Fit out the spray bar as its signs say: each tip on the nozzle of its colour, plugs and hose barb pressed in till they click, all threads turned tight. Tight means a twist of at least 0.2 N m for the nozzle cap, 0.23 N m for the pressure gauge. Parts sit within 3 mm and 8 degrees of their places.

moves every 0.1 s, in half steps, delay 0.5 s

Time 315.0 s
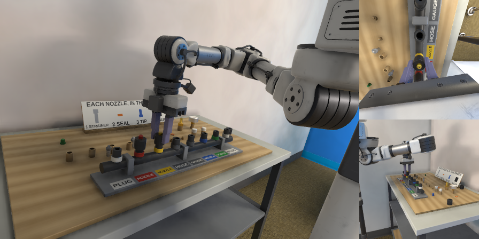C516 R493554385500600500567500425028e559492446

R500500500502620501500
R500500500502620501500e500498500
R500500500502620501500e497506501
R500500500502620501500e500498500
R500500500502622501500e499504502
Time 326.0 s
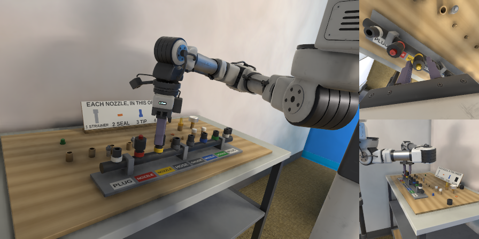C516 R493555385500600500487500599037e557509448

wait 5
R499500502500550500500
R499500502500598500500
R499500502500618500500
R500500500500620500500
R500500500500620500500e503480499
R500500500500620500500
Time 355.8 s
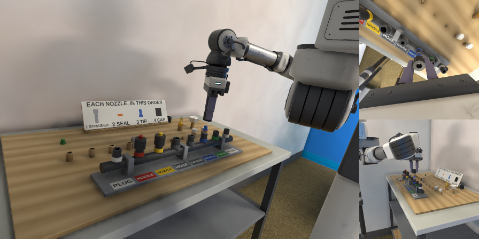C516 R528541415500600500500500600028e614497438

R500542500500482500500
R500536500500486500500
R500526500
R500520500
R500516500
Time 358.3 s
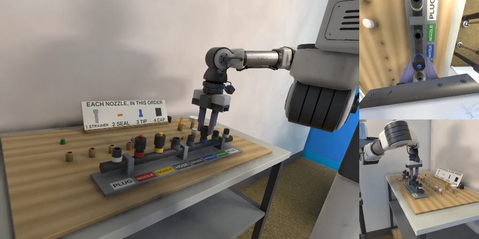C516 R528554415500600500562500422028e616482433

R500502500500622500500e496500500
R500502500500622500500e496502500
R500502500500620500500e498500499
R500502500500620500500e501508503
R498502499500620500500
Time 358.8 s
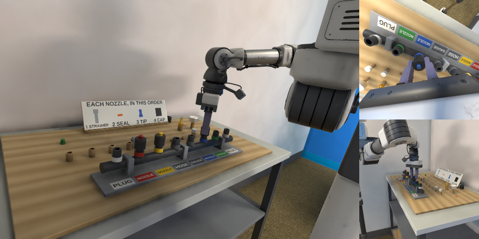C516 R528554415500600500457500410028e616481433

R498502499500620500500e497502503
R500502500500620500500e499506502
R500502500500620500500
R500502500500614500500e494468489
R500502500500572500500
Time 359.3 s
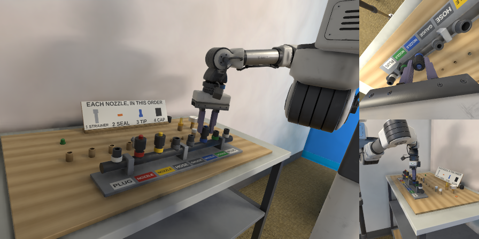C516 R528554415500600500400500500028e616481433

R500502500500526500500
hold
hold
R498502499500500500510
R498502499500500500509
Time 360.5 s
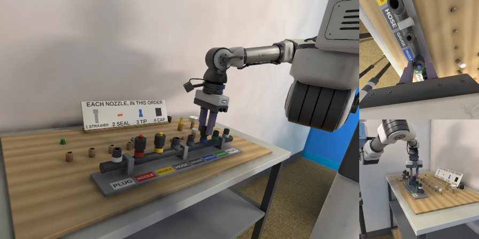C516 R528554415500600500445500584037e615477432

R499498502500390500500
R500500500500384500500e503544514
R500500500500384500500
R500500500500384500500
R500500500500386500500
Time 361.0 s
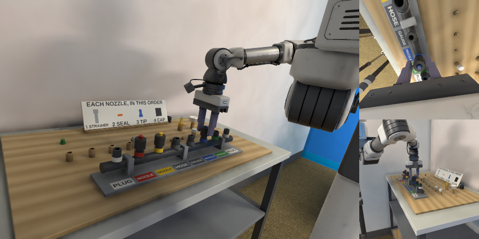C516 R528554415500600500427500568037e615480433

R500500500500386500500
R500500500500384500500e496538509
R500500500500384500500
R500500500500386500500
R500500500500386500500
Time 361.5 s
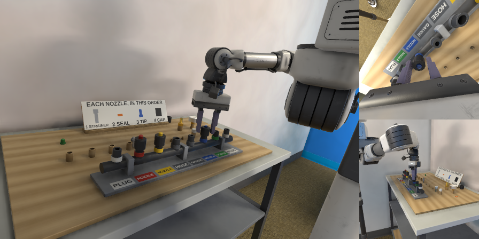C516 R528554415500600500402500479037e616489436

R500500500500384500500
R500500500500384500500
R500500500500386500500
R500500500500386500500e491536505
R500500500500384500500
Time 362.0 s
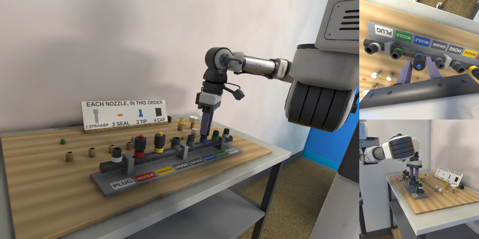C516 R528554415500600500482500402037e615500438

R500500500500384500500e503494499
R500500500500386500500e503478497
R500500500501386498500
R500502500500384500500
R500500500500384500500e501492498
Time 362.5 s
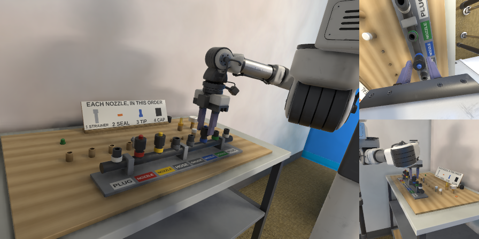C516 R528554415500600500578500437037e614508439

R500500500500386500500
R500500500501394498484
R500500500500432500500
R499500502500474500500
R500500500
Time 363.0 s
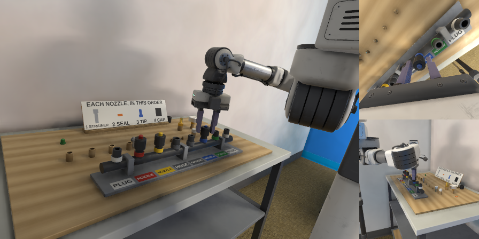C516 R528554415500600500592500538037e614507439

hold
hold
hold
hold
R500500500500548500500
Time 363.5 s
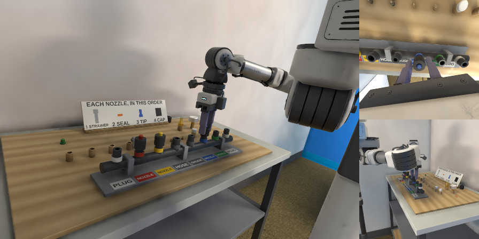C516 R528554415500600500552500585028e614508440

R500500500500596500500
R500500500500614500500
R500500500500614500500
R500500500500614500500
R500500500500616500500
R498500499500616500500
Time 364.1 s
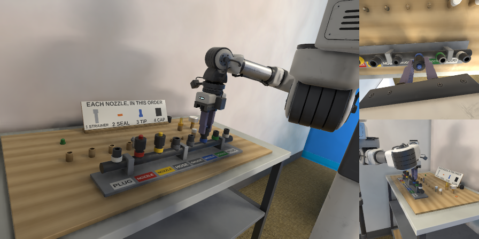C516 R528554415500600500578500562028e614506439

R498500499500616500500
R498500499502614501500
R498500499502614501500
R498502499502616501500
R498502499502616501500
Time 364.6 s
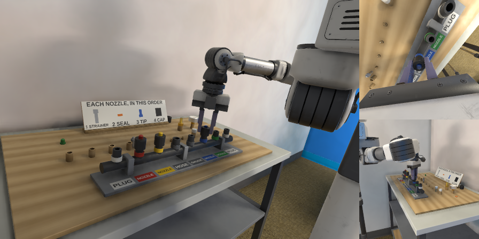C516 R528554415500600500592500461028e615497438

R498502499502616501500
R498502499502614501500
R498502499502614501500
R497502501502616501500e496492498
R497502501502616501500e497502501
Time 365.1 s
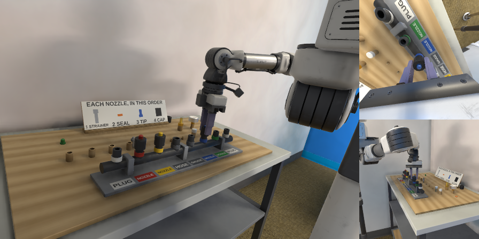C516 R528554415500600500510500401028e616488435

R497502501503614499500e495494502
R497502501501614498500e496502505
R497502501501616498500e497492501
R499502502501616498500e497502503
R499502502501616498500e497504503
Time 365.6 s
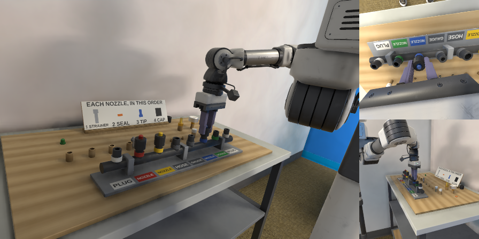C516 R528554415500600500417499444028e616482433

R500502500501614498500
R500502500501606498510
R500502500501568498500e493478495
hold
hold
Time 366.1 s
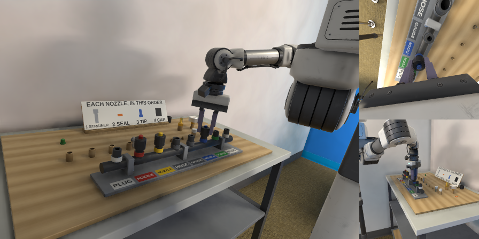C516 R528554415499600500411500546028e616482433

R500500500501500498500
hold
hold
hold
R500500500500452500500
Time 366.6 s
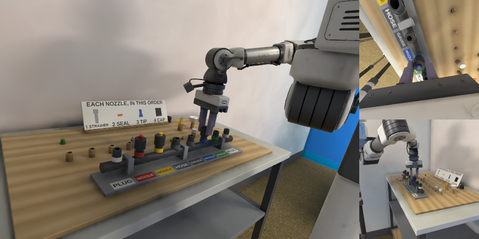C516 R528554415500600500445500583038e615478432

R500500500500404500500
R500502500498386499500
R500502500498386499500
R500500500500384500500
R500500500500384500500e504540512
R500500500500386500500
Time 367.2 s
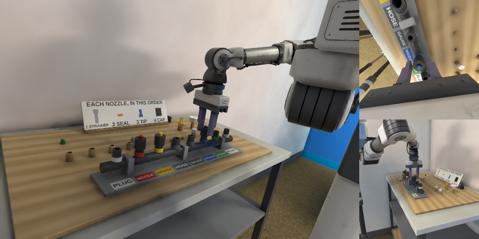C516 R528554415500600500427500568038e615481433

R500500500500386500500
R500500500500384500500
R500500500500384500500
R499500502500386500500e497536507
R500500500500386500500
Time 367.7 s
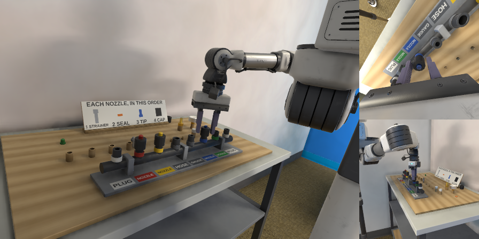C516 R528554415500600500405500469038e616491436

R500500500500384500500
R500500500500384500500
R500500500500386500500
R500500500500386500500
R500500500500384500500
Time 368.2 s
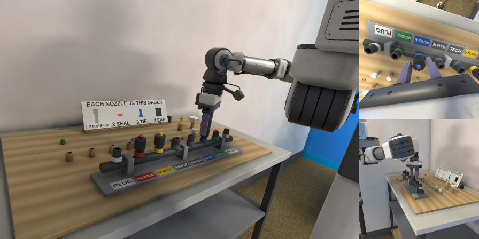C516 R528554415500600500482500402038e615500438

R500500500501384498500e497506503
R500500500501386498500e502488501
R500500500500386500500
R500500500500384500500
R500500500500384500500e498500499
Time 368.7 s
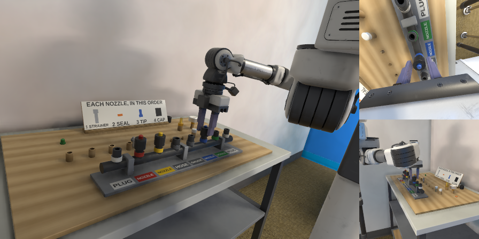C516 R528554415500600500570500429038e615506439

R500500500501384498500e503478499
R502500501501394498484
R500500500498434499500
R500502500498476499500
R500500500500496500500
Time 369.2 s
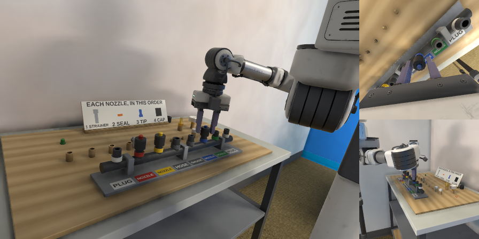C516 R528554415500600500592500538038e614508439

hold
hold
R500500500500500500493
hold
hold
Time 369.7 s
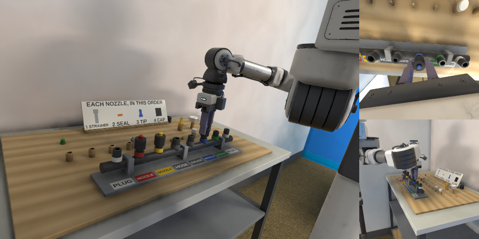C516 R528554415500600500553500585028e614507439

R500500500500548500500
R500500500502596501500
R500500500502614501500
R500500500500614500500
R500500500500614500500
R500500500502614501500
R498500499502616501500
R498500499500616500500
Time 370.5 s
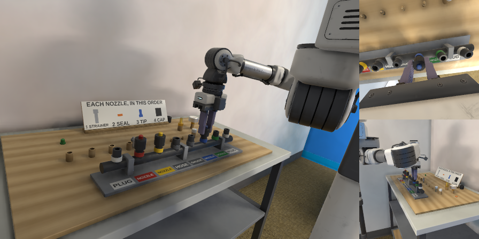C516 R528554415500600500585500553028e615503439

R498500499500614500500
R498502499500614500500
R498502499500616500500
R498502499500616500500e497468492
R498502499500616500500
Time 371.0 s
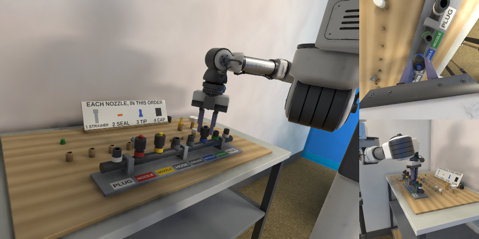C516 R528554415500600500587500452028e616495437

R498502499500616500500
R498502499500614500500
R498502499500614500500e496494498
R497502501500616500500e497506503
R497502501500616500500e496498500
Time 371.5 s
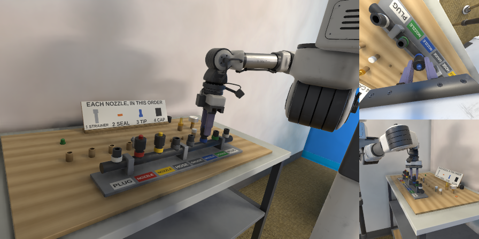C516 R528554415500600500499500400028e616485435

R497502501500614500500e497506503
R499502502500614500500e498498499
R499502502500616500500e499504502
R499502502500616500500e497508503
R500502500500614500500
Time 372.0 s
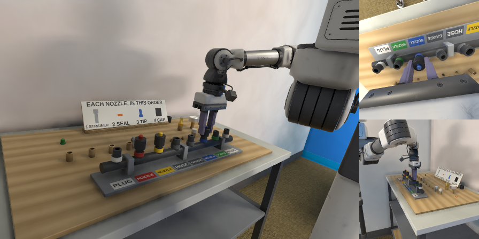C516 R528554415500600500412500453028e616481433

R500502500500606500510
R500502500500568500509
R500500500500526500500
hold
hold
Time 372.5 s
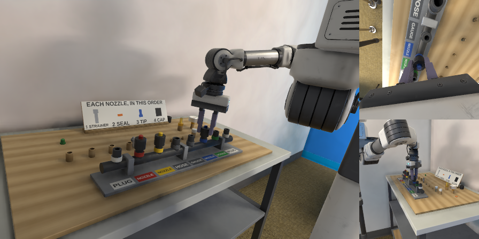C516 R528555415500600500416500555028e615480433

hold
hold
hold
R500500500500452500500e501524509
R500500500500404500500
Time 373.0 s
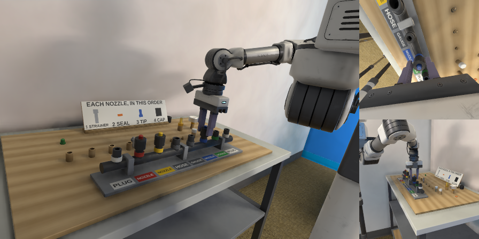C516 R528555415500600500445500584037e615477432

R499502502500386500500
R500502500501386498500
R500500500501386498500
R500500500500384500500e502542512
R500500500500384500500
R500500500500384500500
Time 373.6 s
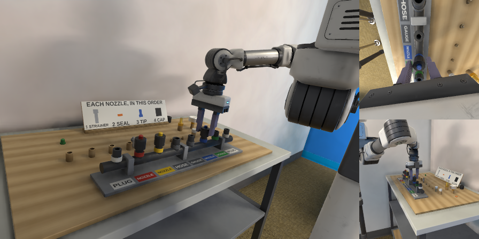C516 R528555415500600500409500542037e616483434

R500500500500386500500
R500500500500386500500
R502500501500384500500e498538506
R500500500500384500500
R500500500500386500500
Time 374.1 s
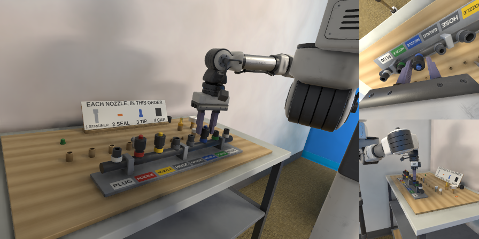C516 R528555415500600500414500449037e616491437

R500500500501386498500
R500500500501384498500
R500500500500384500500
R500500500500386500500
R500500500500386500500
